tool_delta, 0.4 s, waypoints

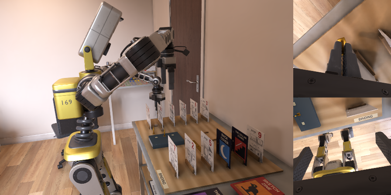R 80 205 925, 0 100 0, 18 0 -98, 110. L 54 512 1480, 0 100 0, 76 0 -65, 5. Base. Camera 604, -1 27 96, 100 5 0

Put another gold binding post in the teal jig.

R500500500 L481527361500500497495
